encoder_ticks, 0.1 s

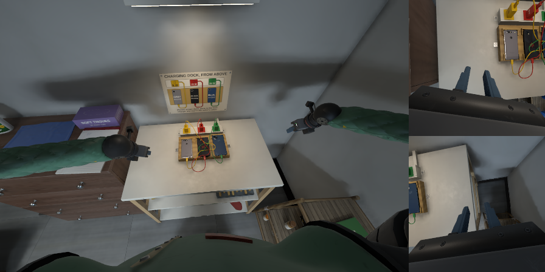R joints 74 89 -96 123 -119 51 40, 609 -531 1027, 41 3 -91, 8 -100 0, 34. L joints 68 66 -98 137 -144 65 68, 568 239 999, 46 -13 -88, -26 -96 0, 30. Torso joints 857. Base. Head -6 50. Camera 136 -10 1611, 64 -7 -77, -10 -99 0
2886,3059,951,3443,689,2626,2499,34,2823,2802,931,3603,411,2782,2817,30,857,0,0,2048,1980,2617

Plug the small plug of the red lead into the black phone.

done
